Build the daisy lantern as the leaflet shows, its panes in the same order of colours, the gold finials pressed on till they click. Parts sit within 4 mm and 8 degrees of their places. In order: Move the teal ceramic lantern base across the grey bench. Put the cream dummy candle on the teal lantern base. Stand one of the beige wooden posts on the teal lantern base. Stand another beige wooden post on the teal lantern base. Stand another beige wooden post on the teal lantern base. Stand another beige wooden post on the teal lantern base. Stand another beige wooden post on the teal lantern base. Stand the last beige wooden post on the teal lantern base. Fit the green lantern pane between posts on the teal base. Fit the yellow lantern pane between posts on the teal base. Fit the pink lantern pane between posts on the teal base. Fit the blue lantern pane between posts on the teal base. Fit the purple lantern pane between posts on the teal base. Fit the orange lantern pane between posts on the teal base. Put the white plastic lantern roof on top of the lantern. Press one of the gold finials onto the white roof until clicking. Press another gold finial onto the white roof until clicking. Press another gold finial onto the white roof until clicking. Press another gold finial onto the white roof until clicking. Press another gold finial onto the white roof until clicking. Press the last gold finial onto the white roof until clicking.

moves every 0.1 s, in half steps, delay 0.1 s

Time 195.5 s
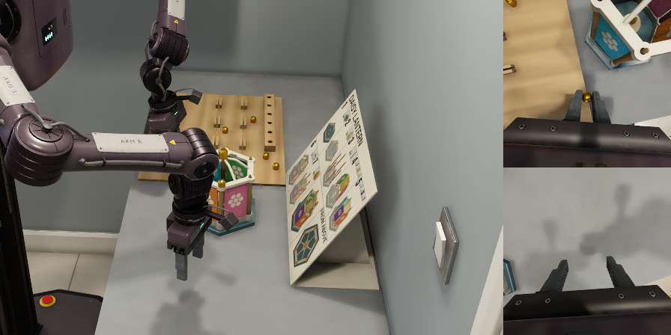C534 R485760535499600500464500407064e427667498 L472758636525597492470500405016e462659711

L550426456500506500500e531464464
L553430455500506500500e532460460
L555432451500506500500
L558436447500506500500
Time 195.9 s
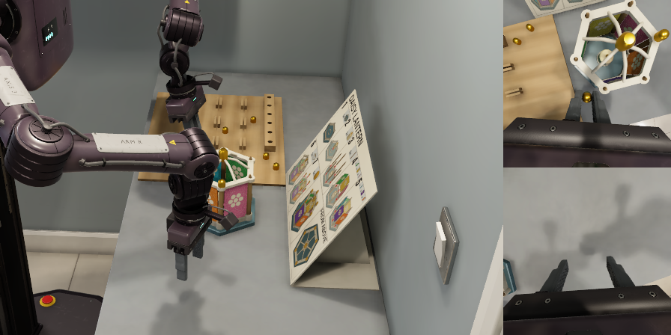C534 R485760535499600500464500407064e427666498 L484742626524597491466500406016e469651703

L562442448500506498500
L566458444500506498500
L569478441500506500500
L567500441500506500500e523498438
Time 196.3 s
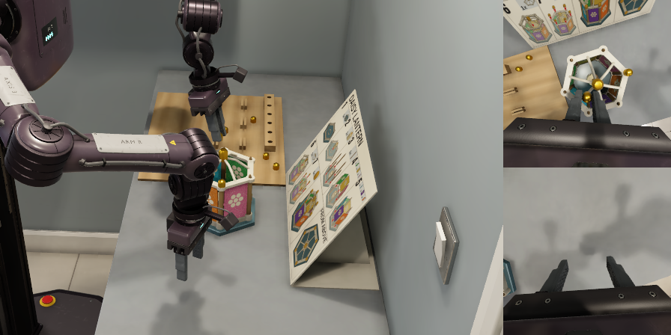C534 R485760535499600500464500407064e427666498 L499732614524597490461500408016e474646693

L562518446498506498500e517502438
L552528457498506498500e511514447
L541532467e508518457
L527532479500502500500e505516464
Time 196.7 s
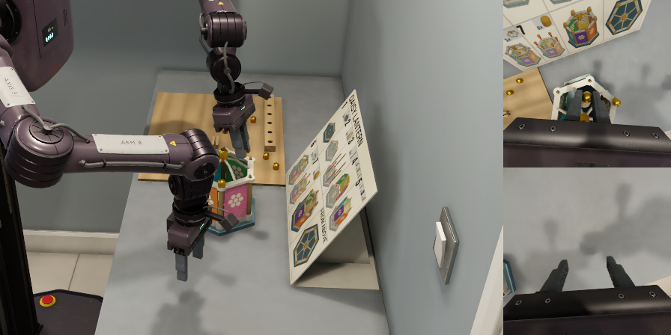C534 R485760535499600500464500407064e427667498 L512736603523597489457500410016e478647680

L516526488500502500500e502518474
L507520493e500516482
L502516500e501508492
L500508502e501504496
